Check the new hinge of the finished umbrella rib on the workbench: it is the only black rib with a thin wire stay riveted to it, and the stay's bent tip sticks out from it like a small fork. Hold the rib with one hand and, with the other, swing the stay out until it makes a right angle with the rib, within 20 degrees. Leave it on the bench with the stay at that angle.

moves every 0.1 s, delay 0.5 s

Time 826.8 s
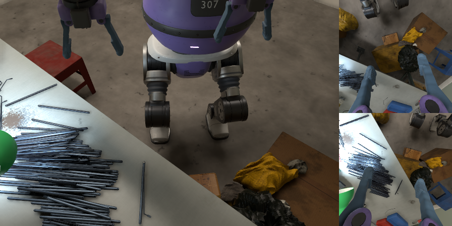C550 R458611388500600500600500508100e401567442 L543610399500600500600500508100e618568424

hold
R502503496499500500500
R505508491498500500500
R508516483497501500500
R512523476495502500500
R516529470493502500500
R517532466492501499500
R518533465492501499500
R518533464491502500500
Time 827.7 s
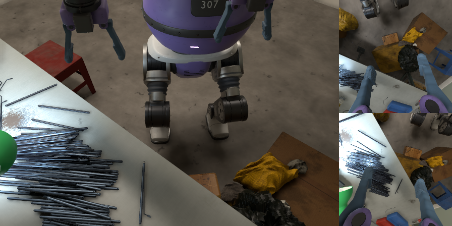C550 R460613385500600498600500508100e402568441 L543610399500600500600500508100e618568424

R519534464491502500500e521510481
R519534464491502499500
R518533464491502499500
R518533464492502500500
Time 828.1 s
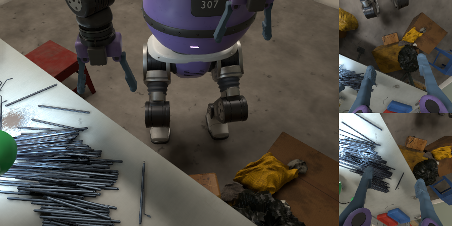C550 R468628369500599487600500505100e410573432 L543610399500600500600500508100e618568424

R518531466492501500500
R516529469492501499500
R512523475493501499500
R509515483495501500500
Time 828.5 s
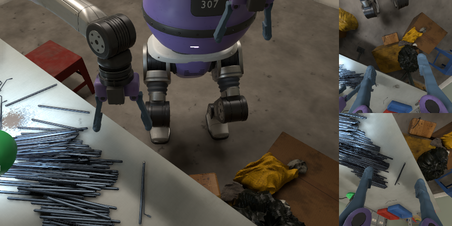C550 R475641355500597476600500502100e417577425 L543610399500600500600500508100e618568424

R505508490497501500500
R502504495
hold
hold
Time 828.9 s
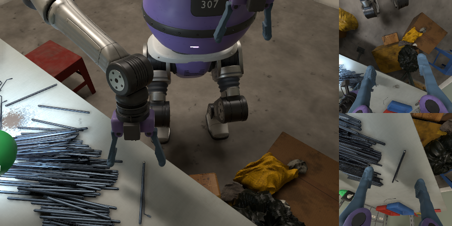C550 R482655341500594466600500500100e428584418 L543610399500600500600500508100e618568424

R500500500499500500460
R500502498500500500460
R500505495500500500460
R500507492500500500460
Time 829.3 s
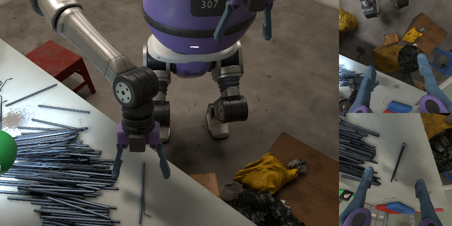C550 R484658337500593463600500499100e433587416 L543610399500600500600500508100e618568424

R500507490500500500460
R500508488500500500460
R500509487500500500467
R500510487
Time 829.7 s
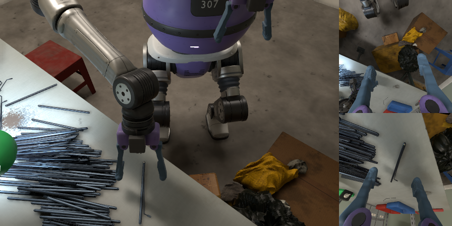C550 R484659336500593463600500499061e434588416 L543610399500600500600500508100e618568424

R500509489
R500510492
R500511495
R500511497
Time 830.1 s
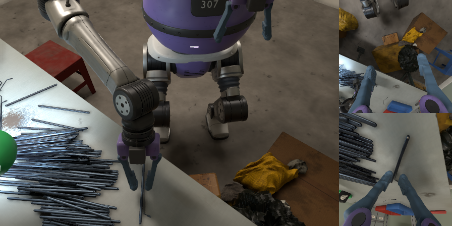C550 R484663331499593463600500499011e438590414 L543610399500600500600500508100e618568424

R500510500
R500510507
R500509513
R500510519
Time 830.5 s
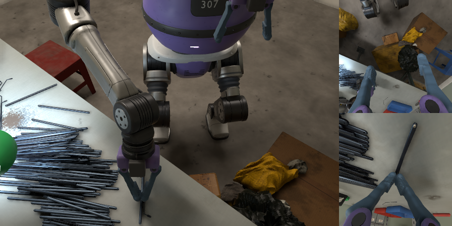C550 R484668327500593463600500499000e444594413 L543610399500600500600500508100e618568424

R499510522
R499510523
R499510523
R499510523
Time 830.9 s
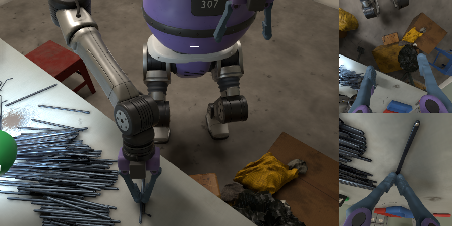C550 R484668328500592462600500499000e444595413 L543610399500600500600500508100e618568424

R499510523
R499510523
R499510523
R499510524
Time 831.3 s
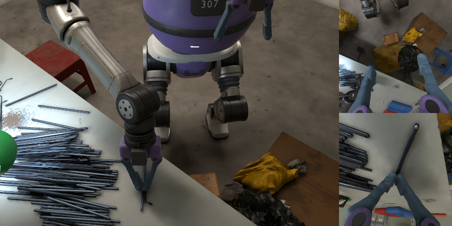C550 R484668337500592461600500499000e435593416 L543610399500600500600500508100e618568424

R499510524
R499510523
R498510523e492498504
R498510521
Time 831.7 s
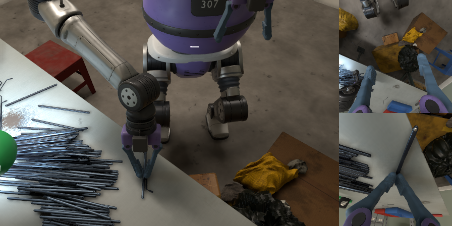C550 R485668344500592461600500499000e431592418 L543610399500600500600500508100e618568424

R498510518
R499509513
R499509508
hold
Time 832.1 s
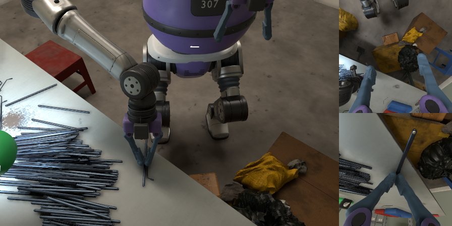C550 R485668353500592461600500499000e425590420 L543610399500600500600500508100e618568424

hold
R499501504501500500512
R499494505
R499493508501500500500
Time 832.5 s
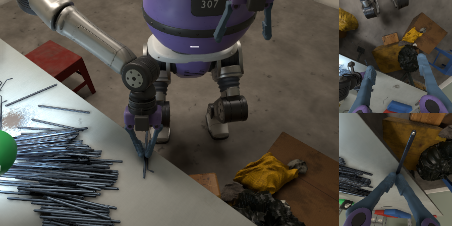C550 R485668357500592462600500499000e423589421 L543610399500600500600500508100e618568424

R500495514502500500500
R500499521503500500500
R500500525503500500500
R501500527503500500500
R501500526503500500500
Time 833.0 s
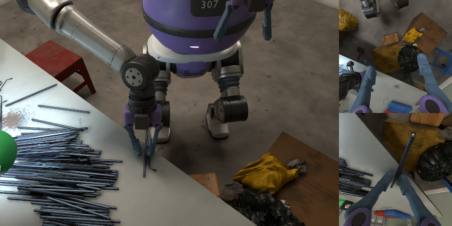C550 R484668359500593462600500499018e422589422 L543610399500600500600500508100e618568424

R500505518
R500509510502500500500
R500510504
R500508501
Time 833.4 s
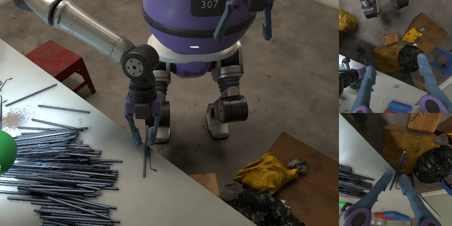C550 R484666367500594466600500499018e419588424 L543610399500600500600500508100e618568424

R500506500
hold
hold
R501500500500500500482
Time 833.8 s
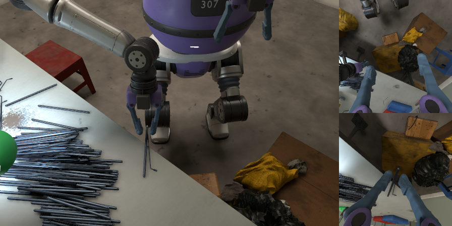C550 R485668376500595469600500499018e417589425 L543610399500600500600500508100e618568424

hold
R500500500
hold
hold
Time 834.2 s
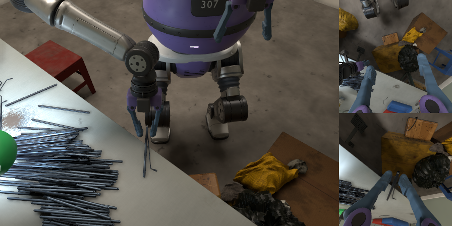C550 R485671376500595469600500499018e417590425 L543610399500600500600500508100e618568424

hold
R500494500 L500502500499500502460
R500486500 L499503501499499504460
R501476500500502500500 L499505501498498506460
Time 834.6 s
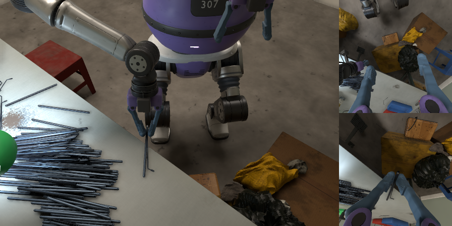C550 R485671376500595469600500499005e417590425 L543610399500600500600500508100e618568424

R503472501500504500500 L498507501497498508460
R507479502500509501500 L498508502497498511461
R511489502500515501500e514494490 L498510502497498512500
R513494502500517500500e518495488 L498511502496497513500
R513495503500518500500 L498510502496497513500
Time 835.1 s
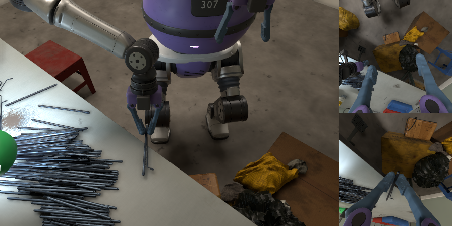C550 R485666376500595469600500499006e416587425 L543611399496600499600504509071e621570425

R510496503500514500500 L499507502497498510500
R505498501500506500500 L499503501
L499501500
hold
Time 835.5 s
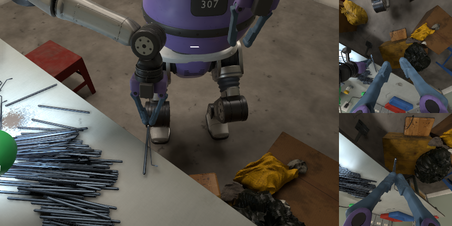C550 R488659376495595469599500485000e419585423 L542614400482598494598519511022e627574427

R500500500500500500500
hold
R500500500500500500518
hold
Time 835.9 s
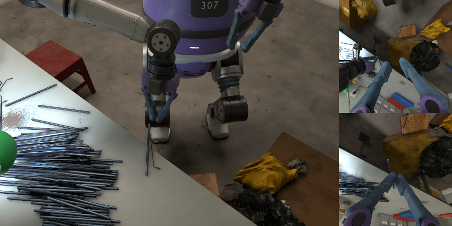C550 R492657377489595471594500466000e425584420 L541617401469594489594533513022e634580429

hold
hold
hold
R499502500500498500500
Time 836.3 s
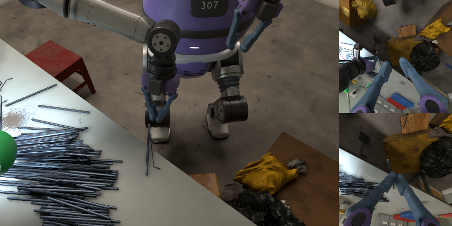C550 R492657377489595471594500466000e425584420 L541617401469594489594533513022e634580429

R497505500500495500500
R495508500500492500500
R495509500500490500500
R494510500500489500500
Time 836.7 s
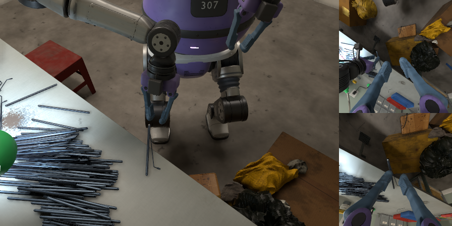C550 R492657377489595471594500466018e425584420 L541617401469594489594532513022e634580429

R493510500500489500500
R494510500500490500500
R494511500500490500500
R495512500500491500500
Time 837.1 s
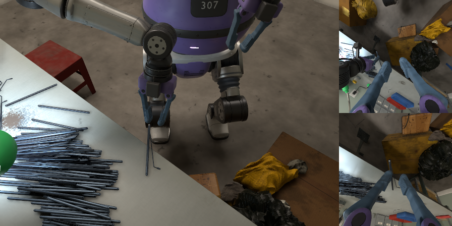C550 R491660377492595470597500475018e423585421 L541617401469594489594532513022e634580429

R496513500500494500500
R498512500500497500500
R500510500
R501506500
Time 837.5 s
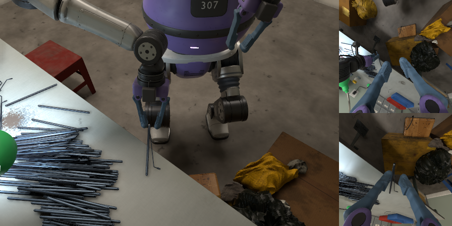C550 R488665377498595469600500493018e419587424 L541617401469594489594533513022e634580429

R500503500
hold
hold
R500500499500500500482
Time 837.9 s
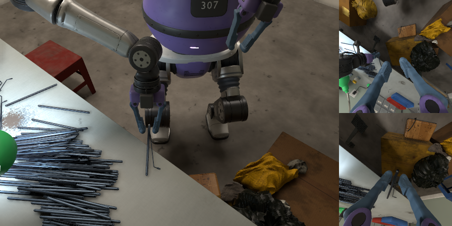C550 R487670377499595469600500499018e418589424 L541617401469594489594532513022e634580429

hold
R500500500
hold
hold
hold
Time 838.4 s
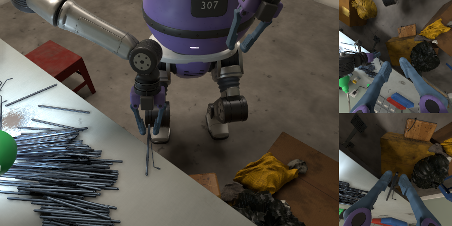C550 R487671377499595469600500499018e418589424 L541617401469594489594532513022e634580429

hold
hold
R500493500 L500501500500500501500
R500485500 L500502500499499503500
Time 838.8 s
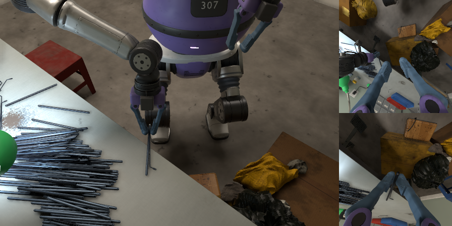C550 R487671377499595469600500499005e418589424 L541617401469594489594532513022e634580429

R501476500500501500500 L500503501498499505500
R503472501500504500500 L499505502498499506500
R507479501500509500500 L499506501498498507500
R511489502501515500500 L498507501498498509500
R513494502500518500500 L499508501497498510500
R514495503500518500500 L499508502497498510500
